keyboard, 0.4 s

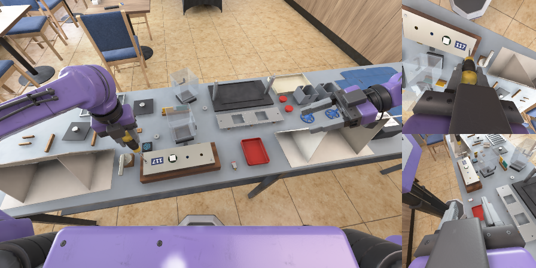R 315 361 280, -82 57 0, 0 0 100, 56. L -223 423 250, 1 100 0, -94 1 -35, 32. Base. Head 0 57. Camera 683, 0 84 54, 100 0 0

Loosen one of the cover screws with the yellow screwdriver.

L> f1 s1 e48 x10
